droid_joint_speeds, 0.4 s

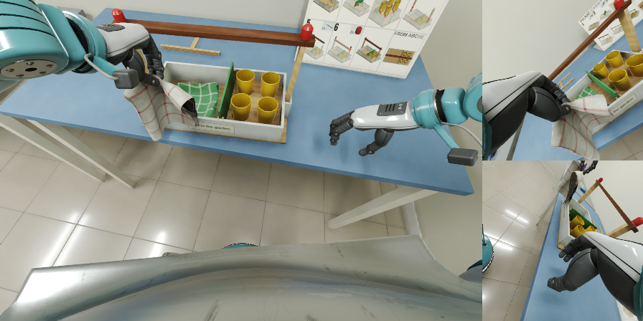R joints 57 91 -59 134 93 -46 -16, 368 -279 112, 0 0 -100, 57 82 0, 51, tips 15 14 125, 21 79 126, 4 79 125. L joints 83 49 -62 134 47 -87 63, 486 141 230, 23 -6 -97, -94 24 -24, 0, tips 16 -42 122, 21 -56 124, 5 -56 124. Torso joints 273. Base. Camera 146 -5 489, 47 -4 -88, -8 -100 0

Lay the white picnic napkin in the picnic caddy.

[0.00, 0.00, 0.00, 0.00, 0.00, 0.00, 0.00, 0.48, 0.000, 0.000, 0.000, 0.000, 0.000, 0.000, 0.000, 0.000, 0.000, -0.28, 0.12, -0.09, -0.02, -0.35, 0.39, -0.08, 1.00, 0.000, 0.000, 0.000, 0.000, 0.000, 0.000, 0.000, 0.000, 0.000, 0.000, 0.000, 0.000, 0.000]
